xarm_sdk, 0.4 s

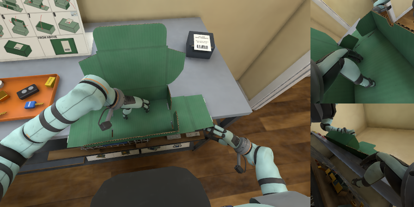R 304 -257 769, 54 67 -50, 32 39 87, 45, tips 13 10 104, 18 68 105, 3 68 105. L 391 16 834, 1 0 -100, -27 96 0, 69, tips 12 2 104, 17 -80 105, 3 -79 104. Base. Head -8 50. Camera 157 -12 1302, 50 -9 -86, -14 -99 2
right.set_servo_cartesian([303.5, -257.4, 768.6, 120.1, 0.0, 141.1])
right.set_gripper_position(476)
right.move_thumb(12.6, 10.4, 104.5)
right.move_index(17.8, 68.1, 105.4)
right.move_middle(3.4, 68.1, 105.0)
left.set_servo_cartesian([390.7, 16.1, 833.7, -179.7, 0.3, -164.2])
left.set_gripper_position(723)
left.move_thumb(12.4, 1.6, 104.2)
left.move_index(17.4, -80.2, 104.9)
left.move_middle(2.9, -79.1, 104.1)
base.move(0.0, 0.0, 0.0)
head.move(-8.0, 49.5)

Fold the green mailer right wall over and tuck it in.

right.set_servo_cartesian([307.4, -256.8, 821.8, 120.1, 0.3, 146.2])
right.set_gripper_position(480)
right.move_thumb(12.7, 10.1, 104.5)
right.move_index(17.8, 68.3, 105.4)
right.move_middle(3.4, 68.9, 105.2)
left.set_servo_cartesian([390.7, 17.2, 825.2, -179.8, 0.1, -164.2])
left.set_gripper_position(717)
left.move_thumb(12.9, 0.4, 104.5)
left.move_index(17.3, -80.0, 105.0)
left.move_middle(3.2, -79.6, 105.6)
